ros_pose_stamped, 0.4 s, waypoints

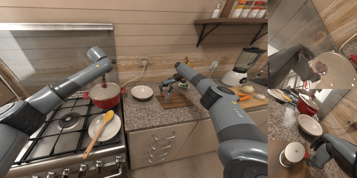R 681 -455 68, 1 1 -100, 60 80 1, 39, tips 17 19 124, 26 75 125, 6 75 125, -13 40 67. L 760 44 226, 12 3 -99, -97 -19 -12, 62, tips 17 -7 124, 27 -86 125, 6 -86 125, -16 -86 121. Base. Head -15 34. Camera 136 -24 521, 80 -22 -56, -26 -97 0
right_pose: {position: {x: 0.6813, y: -0.4551, z: 0.0676}, orientation: {x: 0.317, y: 0.948, z: 0.003, w: 0.002}}
right_gripper: {position: 0.0393}
right_thumb: {thumb_x: 0.0171, thumb_y: 0.0191, thumb_z: 0.1236}
right_index: {index_x: 0.0261, index_y: 0.0748, index_z: 0.1246}
right_middle: {middle_x: 0.0056, middle_y: 0.0750, middle_z: 0.1248}
right_ring: {ring_x: -0.0131, ring_y: 0.0403, ring_z: 0.0669}
left_pose: {position: {x: 0.7605, y: 0.0444, z: 0.2264}, orientation: {x: -0.771, y: 0.634, z: -0.036, w: 0.048}}
left_gripper: {position: 0.0620}
left_thumb: {thumb_x: 0.0169, thumb_y: -0.0074, thumb_z: 0.1239}
left_index: {index_x: 0.0271, index_y: -0.0856, index_z: 0.1247}
left_middle: {middle_x: 0.0056, middle_y: -0.0861, middle_z: 0.1246}
left_ring: {ring_x: -0.0161, ring_y: -0.0860, ring_z: 0.1211}
base: {forward: 0.0000, left: 0.0000, turn_left: 0.000}
head: {pan: -0.263, tilt: 0.595}

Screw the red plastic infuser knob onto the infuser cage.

right_pose: {position: {x: 0.6784, y: -0.4499, z: 0.0316}, orientation: {x: 0.321, y: 0.947, z: 0.003, w: 0.002}}
right_gripper: {position: 0.0390}
right_thumb: {thumb_x: 0.0171, thumb_y: 0.0183, thumb_z: 0.1238}
right_index: {index_x: 0.0260, index_y: 0.0744, index_z: 0.1239}
right_middle: {middle_x: 0.0056, middle_y: 0.0749, middle_z: 0.1249}
right_ring: {ring_x: -0.0132, ring_y: 0.0397, ring_z: 0.0663}
left_pose: {position: {x: 0.7603, y: 0.0448, z: 0.2264}, orientation: {x: -0.771, y: 0.634, z: -0.036, w: 0.048}}
left_gripper: {position: 0.0621}
left_thumb: {thumb_x: 0.0170, thumb_y: -0.0071, thumb_z: 0.1239}
left_index: {index_x: 0.0270, index_y: -0.0858, index_z: 0.1247}
left_middle: {middle_x: 0.0056, middle_y: -0.0859, middle_z: 0.1246}
left_ring: {ring_x: -0.0162, ring_y: -0.0858, ring_z: 0.1211}
head: {pan: -0.261, tilt: 0.595}
